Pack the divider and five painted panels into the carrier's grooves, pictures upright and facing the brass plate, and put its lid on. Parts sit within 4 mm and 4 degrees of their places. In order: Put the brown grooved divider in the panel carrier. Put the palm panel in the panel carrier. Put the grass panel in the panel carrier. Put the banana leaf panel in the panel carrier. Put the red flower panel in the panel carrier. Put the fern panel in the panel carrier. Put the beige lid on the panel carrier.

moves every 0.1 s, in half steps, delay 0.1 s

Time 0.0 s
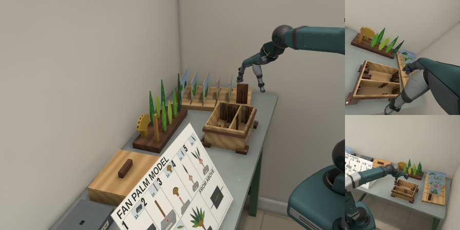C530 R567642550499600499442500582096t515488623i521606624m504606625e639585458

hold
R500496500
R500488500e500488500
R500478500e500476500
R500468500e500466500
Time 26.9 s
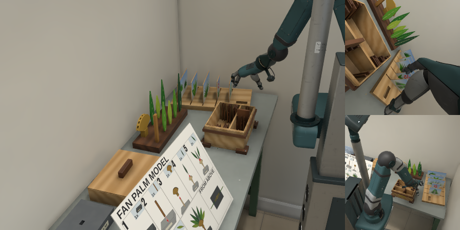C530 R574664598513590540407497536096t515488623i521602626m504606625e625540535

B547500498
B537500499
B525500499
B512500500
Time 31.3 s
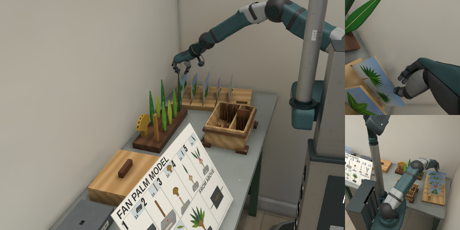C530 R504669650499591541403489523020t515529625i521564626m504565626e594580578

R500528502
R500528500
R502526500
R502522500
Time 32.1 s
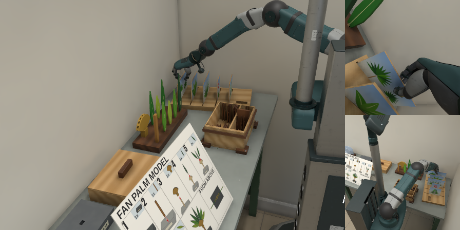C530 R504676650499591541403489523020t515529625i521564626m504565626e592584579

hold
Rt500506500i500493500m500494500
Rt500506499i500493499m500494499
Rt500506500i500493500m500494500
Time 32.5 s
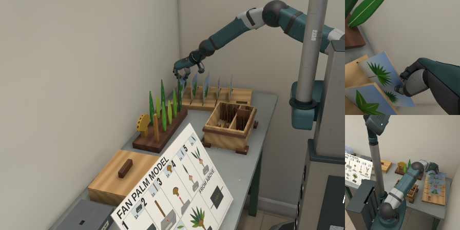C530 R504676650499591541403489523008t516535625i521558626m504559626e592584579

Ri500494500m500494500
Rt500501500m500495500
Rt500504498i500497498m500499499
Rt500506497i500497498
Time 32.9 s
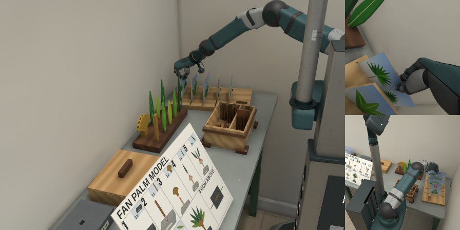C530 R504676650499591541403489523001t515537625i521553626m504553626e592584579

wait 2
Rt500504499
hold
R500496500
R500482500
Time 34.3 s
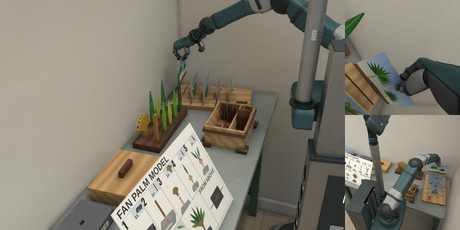C530 R506645650499591541404488524001t515538624i521554625m504555625e601566573

R587478461498506500500
R601500454496508500500
R605506454496508500500
R605506456496508500500
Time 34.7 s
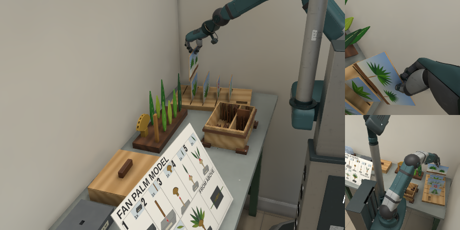C530 R524641641500592539405488528001t515538624i521553625m504555625e614551564

R603504456496508498500
R601504456496508498500
R593502460498508500500
R573500469498506500500
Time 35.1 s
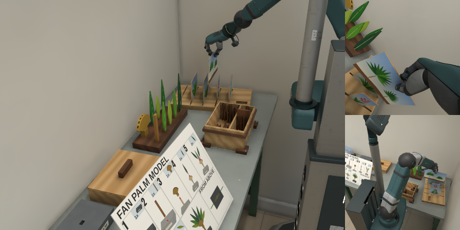C530 R546641631502593538407488534001t515538624i521553625m504555625e626541556

R552502479498506498500
R528502492
hold
hold
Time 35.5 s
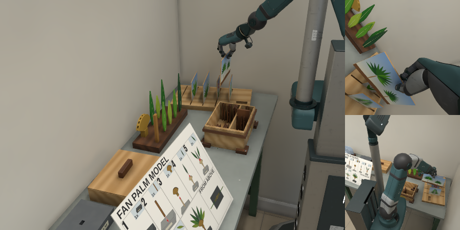C530 R555642627503593537408488537001t515538624i521553625m504555625e631539553

Rt501505499m500498499
hold
B494500500
R500500500500500500500 B483500500
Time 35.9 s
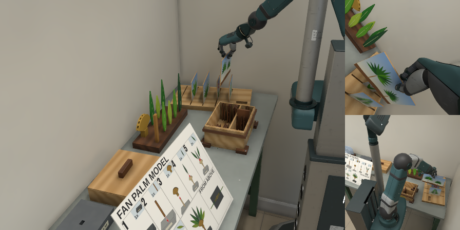C530 R555642627503593537408489537001t516538625i521554625m504555625e631539553

R500498496 B470500500
B459500500
B450500500
B443500500
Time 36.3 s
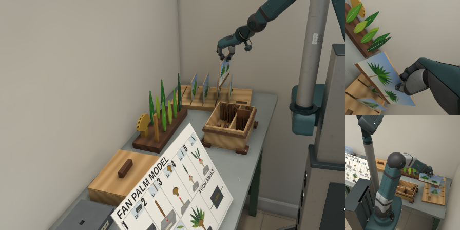C530 R551642613503593537408489537001t516538625i521554626m504555625e626539536

B438500501
B436500501
B436500501
B438500500
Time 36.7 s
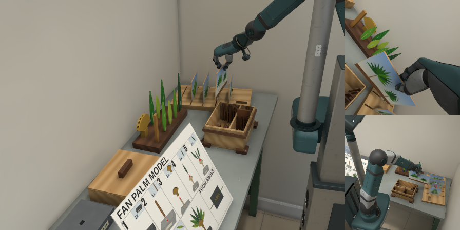C530 R544642587503593537408489537001t516538625i521554626m504555625e619539510

B443500500
B451500500
B461500500
B471500500
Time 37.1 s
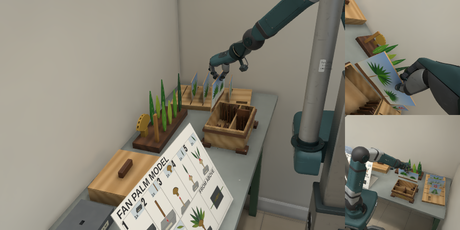C530 R538641564503593537408489537001t516538625i521554626m504555625e613539489

B483500500
hold
hold
hold
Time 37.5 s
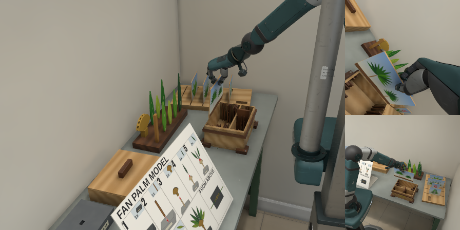C530 R536642559503593537408489537001t516538625i521554626m504555625e612539485

hold
hold
hold
R502504518498500496500
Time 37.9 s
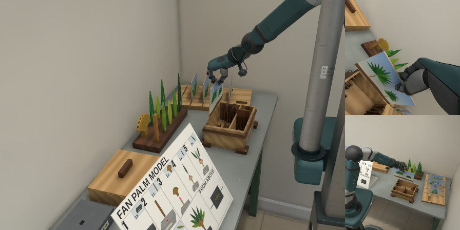C530 R536642559503593537408489537001t516538625i521554626m504555625e612539485

R503510532498502492500
R505524542496502492500
R507538542496502492500
R504542526498502494500
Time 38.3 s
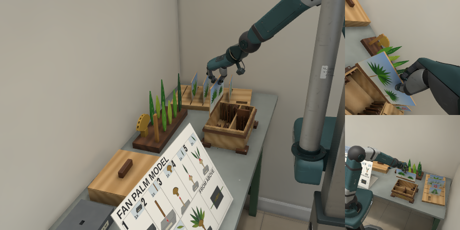C530 R537645566509593535408494538001t516538625i521554626m504555625e608542491

R502536510
R502520500
hold
hold
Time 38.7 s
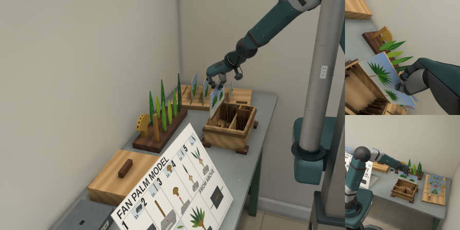C530 R538652568510593534408496539001t516538625i521554626m504555625e606544494

R500498500
hold
hold
hold
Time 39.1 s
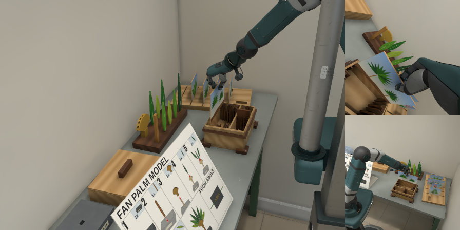C530 R538652568510593534408496539001t516538625i521554626m504555625e606544494

hold
hold
R500504498
R500510498498500498500
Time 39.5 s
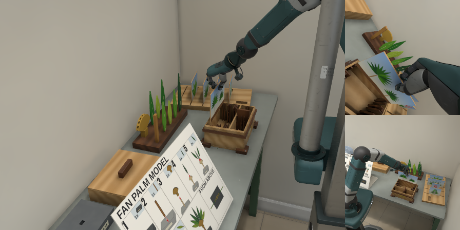C530 R538652568510593534408496539001t516538625i521554626m504555625e606544494

R500512498
R500512500
R500508504
R500504506
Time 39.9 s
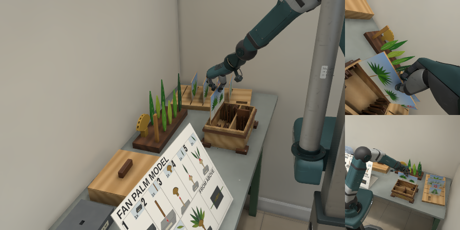C530 R538654568511594533408497539001t516538625i521554626m504555625e605545495

R500504504
R502508502
R502510498502500500500
R504510496502500502500
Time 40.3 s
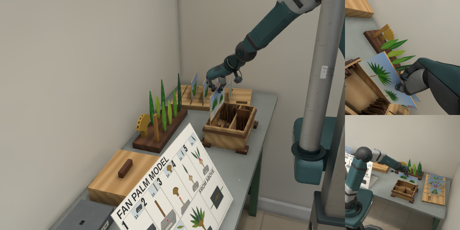C530 R538655568511594533408497539001t516538625i521554626m504555625e604546496

hold
hold
hold
R500510494504496502500
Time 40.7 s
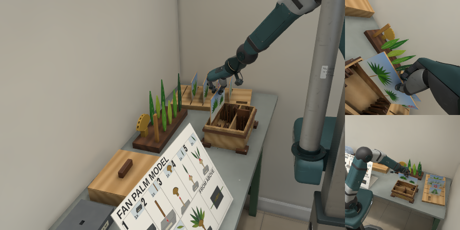C530 R538657568510593534408496539001t516538625i521554626m504555625e604546496

R502522490508494502500
R502538492506496502500
R502552496
R500558500
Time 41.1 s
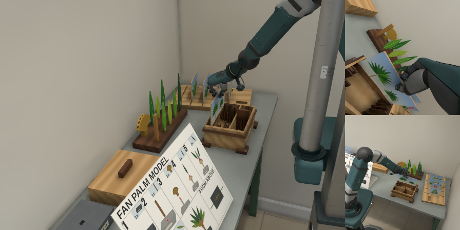C530 R538663567508592538407494536001t516538625i521554626m504554625e601549499

R500556500
R500548500
R500538500
R500520500
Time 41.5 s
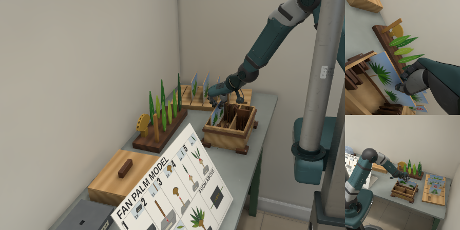C530 R538673567509592538407494536001t516538625i521554626m504554625e597553503

R500506498
hold
hold
Rt500504499i499497499m500499500
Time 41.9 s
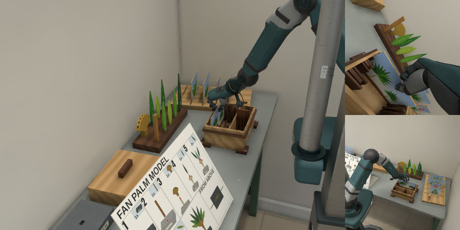C530 R538676567508592538407494536002t516538625i521554626m504555626e596555504

Rt500501500i500499500
Rt500499500i500501500m500501500
Rt500497500i500503500m500503500
hold
Ri500502500
Ri500502500
hold
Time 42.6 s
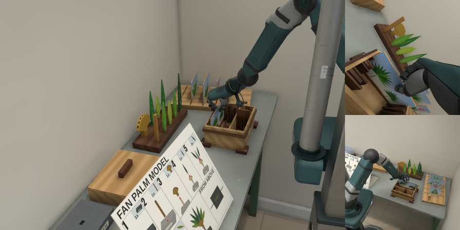C530 R538676567508592538407494536007t515535625i521558626m504558626e596555504

R500498500
R500486500
R500474500t500495500i500505500m500506500
R502462500t500494500i500506500m500507500
R502456500
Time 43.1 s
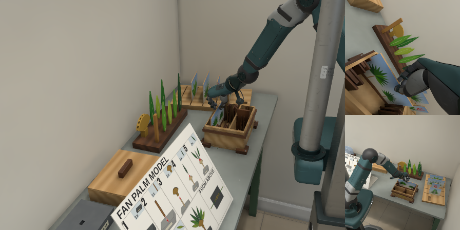C530 R538672567508592538407494536012t515533625i521560626m504560625e597553503

R500460500i500503500
R500470500
R500482500
hold
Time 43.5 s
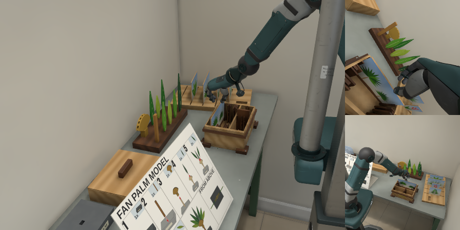C530 R538664567508592538407494536020t515530625i521564626m504564626e601549498

hold
hold
B502500500
B510500500
B522500499
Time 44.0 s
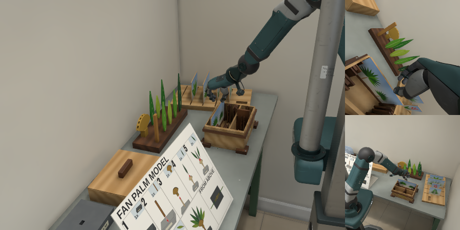C530 R538664567508592538407494536020t515530625i521564626m504564626e601549500

B533500499
B543500498
B551500498
B558500498
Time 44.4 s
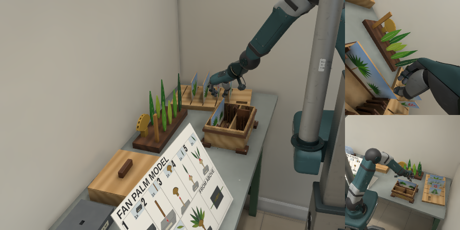C530 R543664582509592538407494536020t515530625i521564626m504564626e606549517

B563500497
B566500497
B566500497
B565500497
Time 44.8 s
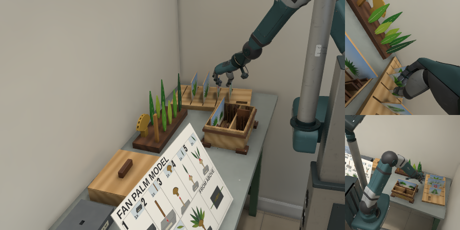C530 R551664610509592538407494537020t515530625i521564626m504564626e614549544

R500500500502500500500 B562500497
B556500497
B549500498
R500498496500500500500 B540500499
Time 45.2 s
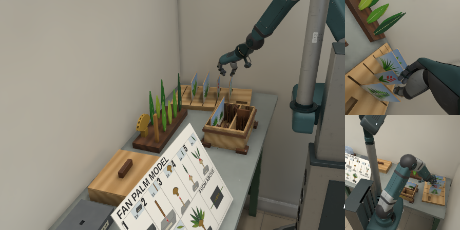C530 R559665636509592538408493538020t515530625i521564626m504564626e621549568

B530500499
B519500499
hold
hold
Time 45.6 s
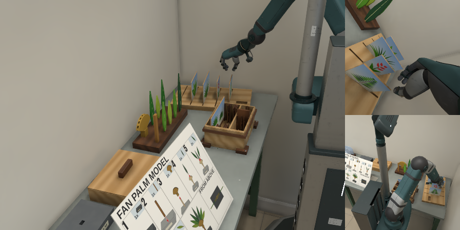C530 R563665647509592538408493538020t515530625i521564626m504564626e624549577

hold
hold
hold
hold
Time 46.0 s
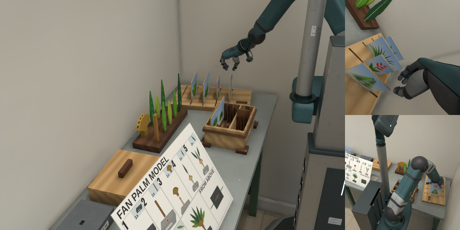C530 R563664646509592538408493538020t515530625i521564626m504564626e624549577

hold
R480500496500496500500
R456500495502492502500
R430502489502490504500
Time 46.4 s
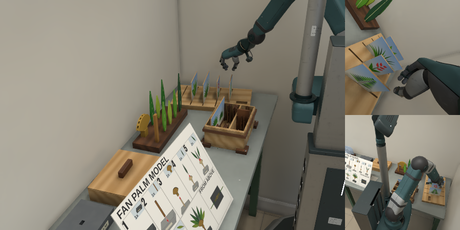C530 R561664646509592538407493537020t515530625i521564626m504564626e623549577

R410502485502486504500
R400502484504486504500
R404504484504486506500
R432512487502490504500
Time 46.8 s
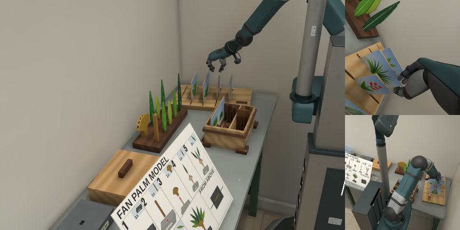C530 R543665644503591541404490528020t515530625i521564626m504564626e615554577

R462520493
R484514496
R496506496
hold
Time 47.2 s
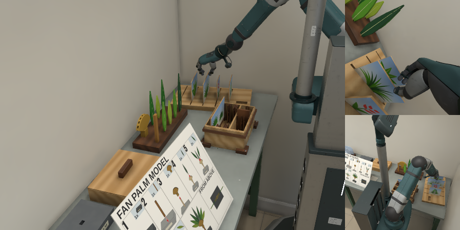C530 R533668643500591542403489524020t515530625i521564626m504564626e610559578

hold
R500516502502498500500
R500532502
R500538502
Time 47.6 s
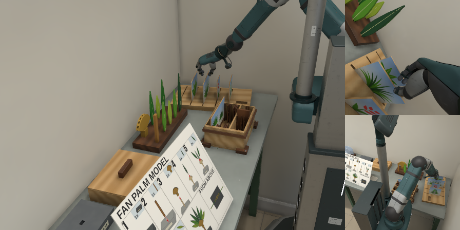C530 R533670642499591542403489523020t515530625i521564626m504564626e608560579

R500534500
R500522500
hold
hold
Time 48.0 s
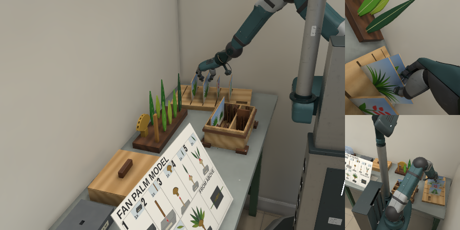C530 R533676643499591543403489523020t515530625i521564626m504564626e606563581

Rt500506500i500494500m500494500
hold
Rt500506500i500494500m500494500
Rt500506500i500494500m500494500
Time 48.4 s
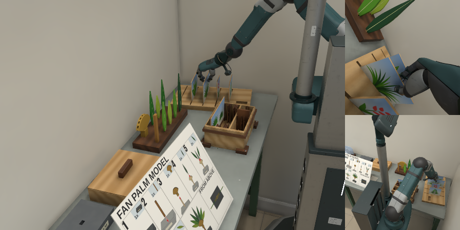C530 R533676643499591543403489523010t516534625i521559626m504560626e606563581

Rt500505500i500494500m500494500
Rt500505500i500494500m500494500
Ri500495499m500495499
Rt500505498m500499499
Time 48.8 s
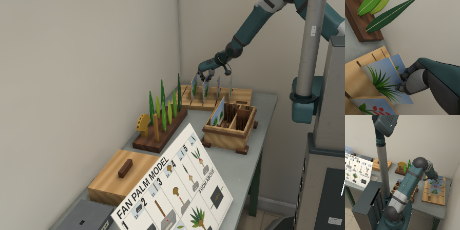C530 R533676643499591543403488523001t515538625i521554626m504554626e606563581

Rt500506497
Ri499498499
Rm501498499
R500496500
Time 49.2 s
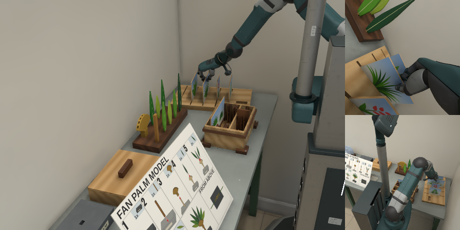C530 R533676643499591542403489523001t515538624i521554626m504555626e606563581

R500482500
R502464500
R502446498
R500434500
